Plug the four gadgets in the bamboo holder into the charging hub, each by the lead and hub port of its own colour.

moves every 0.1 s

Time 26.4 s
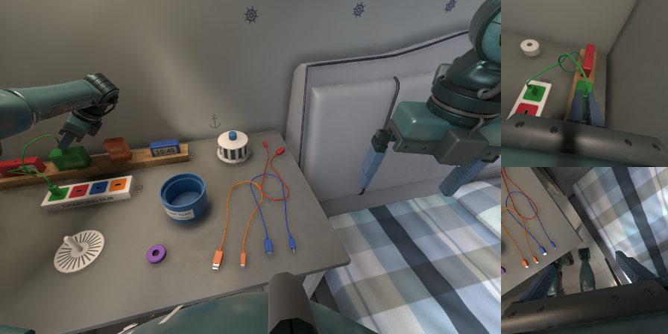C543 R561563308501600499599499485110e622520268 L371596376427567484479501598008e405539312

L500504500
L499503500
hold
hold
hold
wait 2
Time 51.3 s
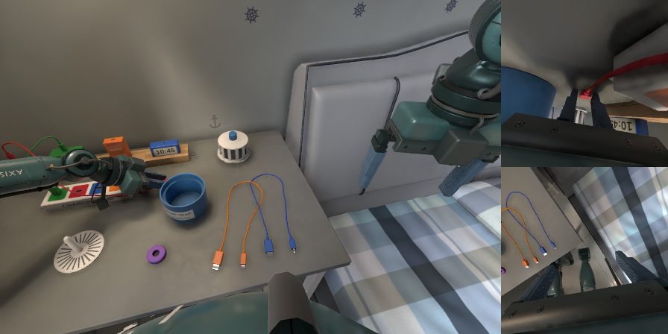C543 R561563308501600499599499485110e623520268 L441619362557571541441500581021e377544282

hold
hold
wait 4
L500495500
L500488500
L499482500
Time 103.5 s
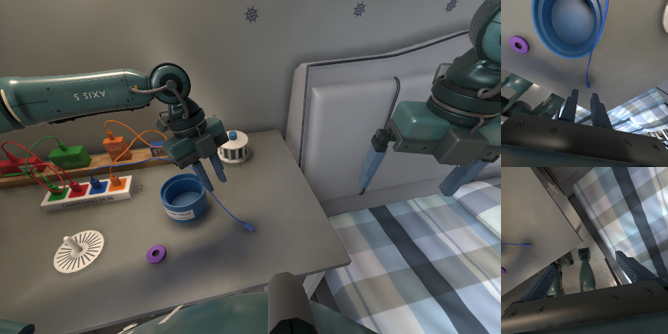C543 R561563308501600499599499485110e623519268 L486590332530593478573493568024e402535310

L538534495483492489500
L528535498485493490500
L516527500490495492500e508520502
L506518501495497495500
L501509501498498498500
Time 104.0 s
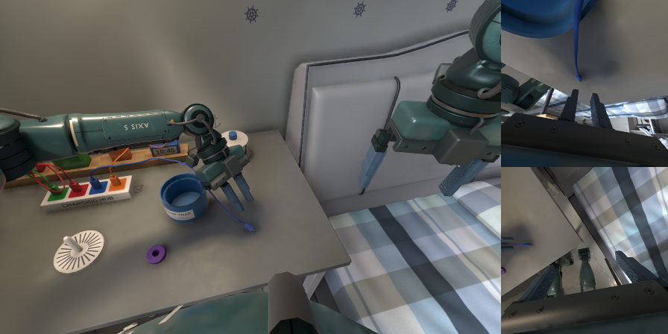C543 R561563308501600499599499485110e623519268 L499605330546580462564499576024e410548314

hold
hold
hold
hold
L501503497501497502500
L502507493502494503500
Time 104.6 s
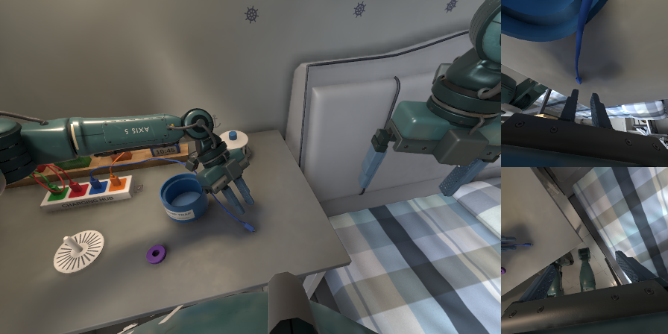C543 R561563308501600499599499485110e623519268 L500607329546581464562500579024e410548314

L503513488503490504500
L504517485503487505500
L504518487503489504500
L503516493502494502500
L502514497
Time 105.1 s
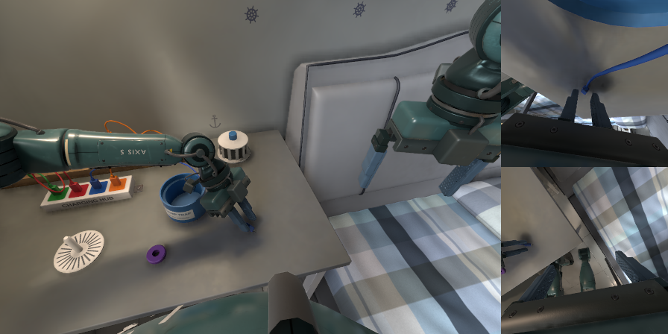C543 R561563308501600499599499485110e623519268 L501616323546585475548500588024e407548312

L502512498
L501507500500500500500
L500502500
hold
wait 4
L500500501500500500477
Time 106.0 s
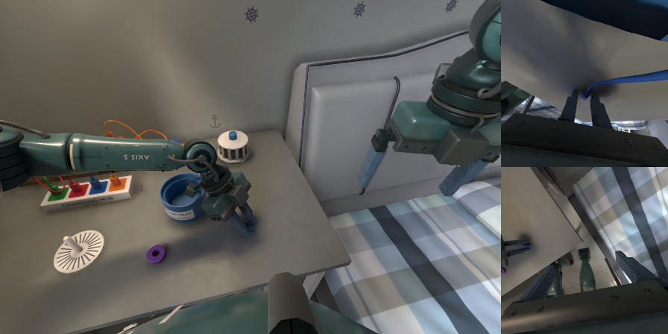C543 R561563308501600499599499485110e623519268 L501618323546585475548500588023e408550312

L501500501
hold
hold
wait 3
L500494500
L500487500
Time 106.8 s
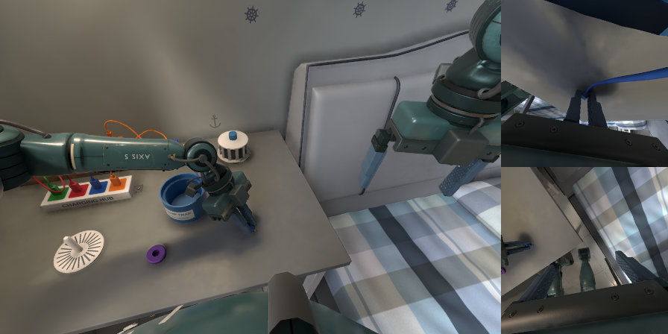C543 R561563308501600499599499485110e623519268 L502618323546585475548500588013e408550312

L500481501
L499477502501501501500
L496471510506504502500
L492466520511507504500
L483466531515510506500
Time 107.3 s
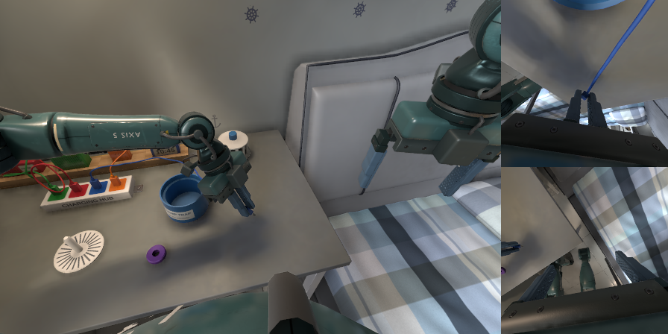C543 R561563308501600499599499485110e623519268 L500603328543588480553494585013e407542313

Re500500500 L474469539518512507500e495473498
L466473543521512508500
L462478545521511509500
L460484545521511510500
L459487545520510511500
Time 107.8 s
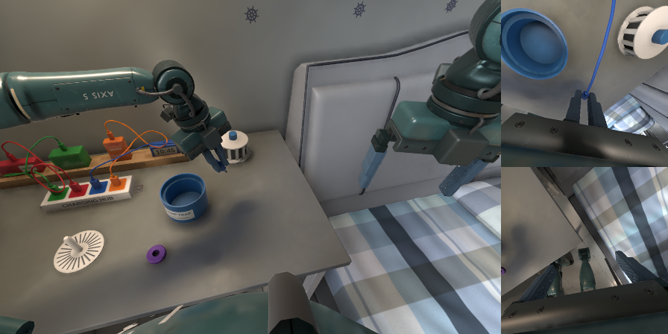C543 R561563308501600499599499485110e623519268 L483590351527596507572475565013e402532310

L458490544520509512500
L456492544519509513500
L455494544519509514500e490494492
L453495543519509515500e491493492
L452497541518509517500e492497493
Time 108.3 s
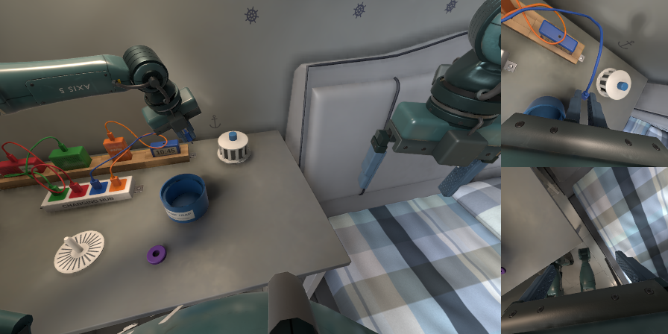C543 R561564308501600499599499485110e623520268 L459586374508592537588475541013e397528306

L451500539517508519500
L455503533517509520500
L460507524516509519500
L473507511512507514500
L486507501507504510500
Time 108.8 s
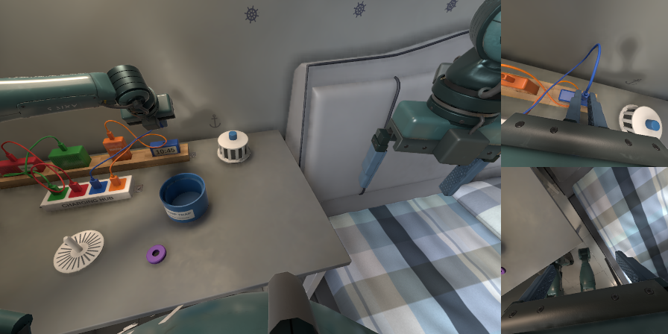C543 R561563308501600499599499485110e623519268 L437588390489577562597496522013e392530302

L495504498503502505500
hold
hold
hold
hold
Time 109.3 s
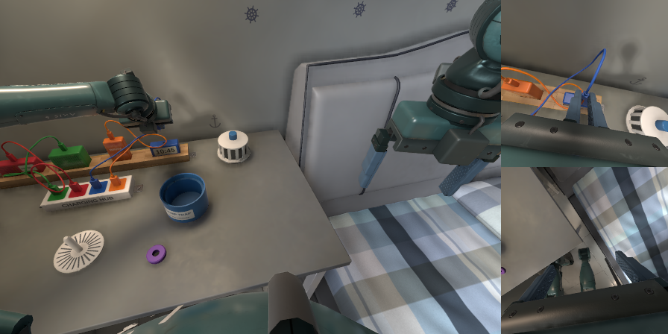C543 R561563308501600499599499485110e623519268 L436589389486575565598500520013e392531302

hold
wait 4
L500505501
L499511501
L498517501
L499520501
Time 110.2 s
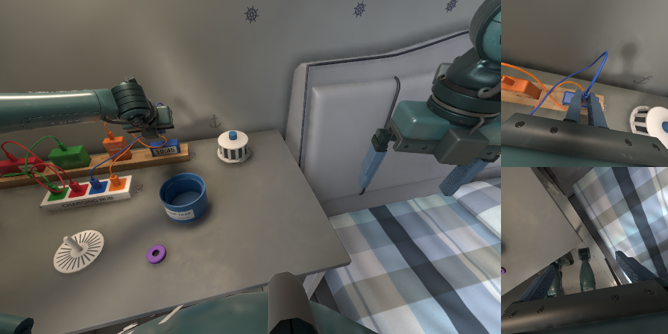C543 R561563308501600499599499485110e623519268 L436593389486575565598500520013e392532302

L500517501
L500512501
L500506500
hold
hold
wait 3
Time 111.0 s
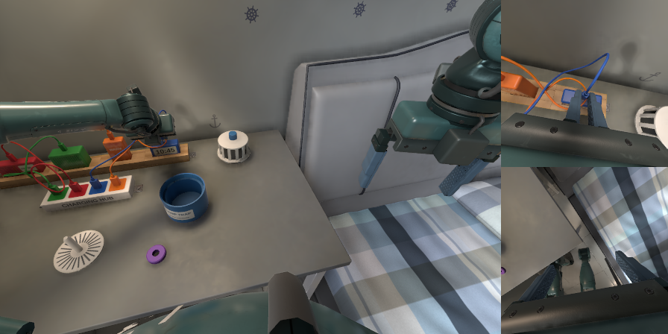C543 R561563308501600499599499485110e623519268 L436599390486575565598500520013e393535303

hold
L499503500499500500500
L499505500
L500507499499500500500
L500507497498500500500
L500510496
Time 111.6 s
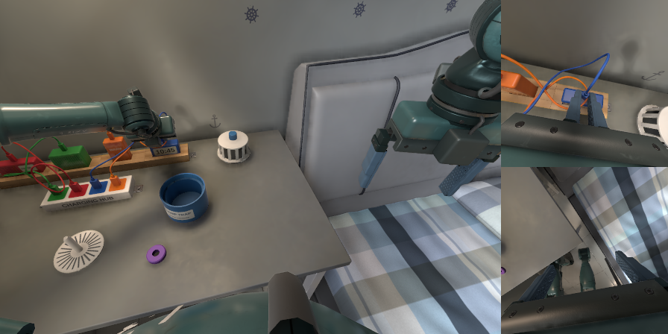C543 R561563308501600499599499485110e623519268 L435600390486576564598500520013e393535303

L499515495497499500500
L498519493495499500500
L498521493
L498519493
L498517492
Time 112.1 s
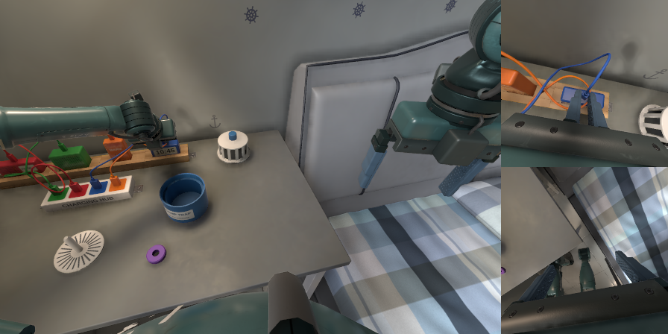C543 R561563308501600499599499485110e623520268 L435602390486575564598500521013e393536304

hold
L498516493
L498511496495500500500
L499506499497500500500
L499503500498500500500e502496501
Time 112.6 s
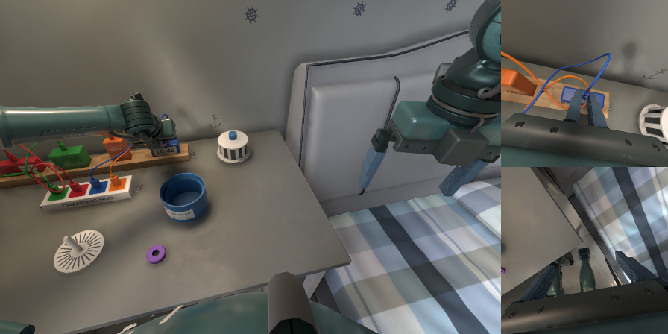C543 R561563308501600499599499485110e623519268 L435602389486575564598500521013e393536303

L499501501499500500500
hold
L499500500
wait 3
L500500500500500500512
hold
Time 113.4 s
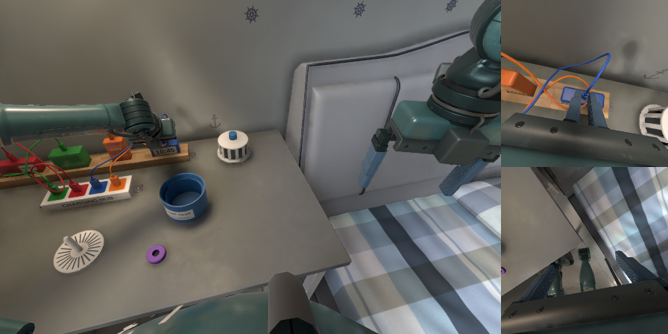C543 R561563308501600499599499485110e623519268 L435602389486576564598500521016e393535304

hold
L500500500
hold
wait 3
L501496496
L502490491
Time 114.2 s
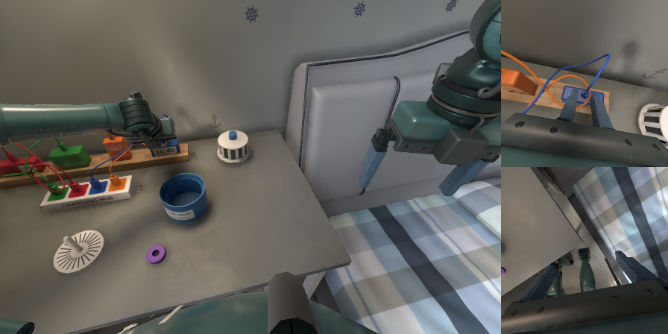C543 R561563308501600499599499485110e623519268 L435601389486576563598501521025e393535303

L503483486
L505478482
L509473477
L512469474
L515465472
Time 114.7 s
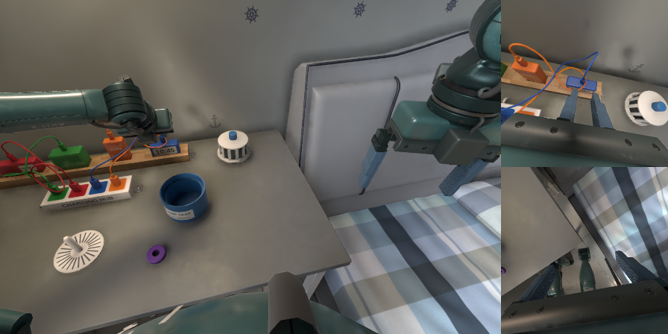C543 R561563308501600499599499485110e623519268 L440587377486576564598500521025e388530298

L518463470
L520462469
L520463469
L518465471e503482499
L516469474
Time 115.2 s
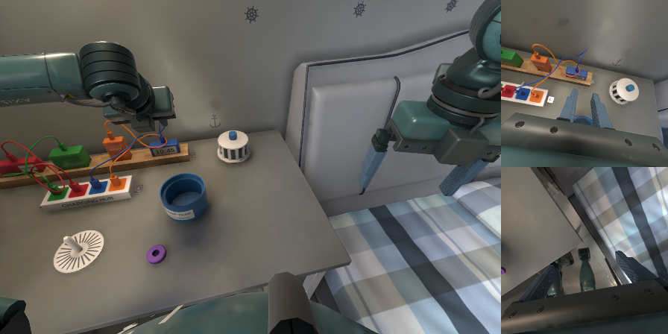C543 R561563308501600499599499485110e623519268 L449567361486576564598500520025e388523296

L512477481
L508486489
L504494495
hold
L500500500
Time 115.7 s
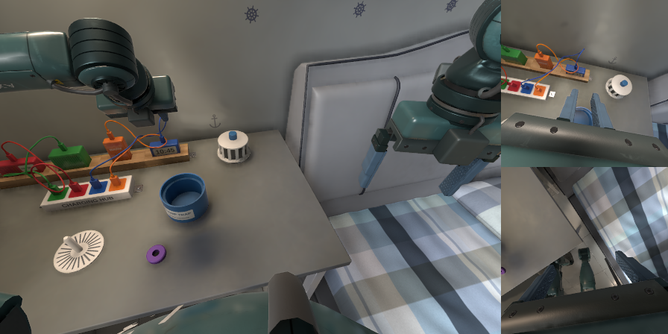C543 R561563308501600499599499485110e623519268 L452562356486576564598500521025e389519296

hold
hold
hold
hold
hold
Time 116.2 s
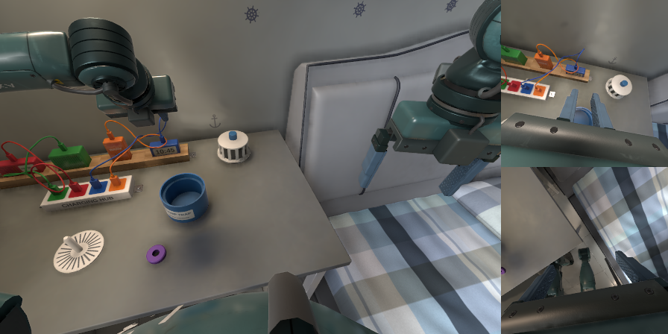C543 R561563308501600499599499485110e623519268 L452562356486576564598500521025e389519296

hold
hold
hold
hold
hold
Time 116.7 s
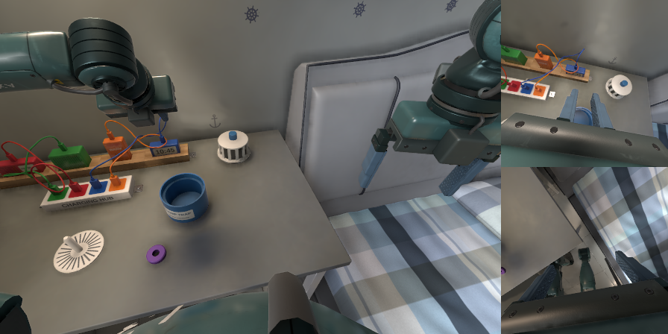C543 R561563308501600499599499485110e623519268 L452562356486576564598500521025e389519296

done
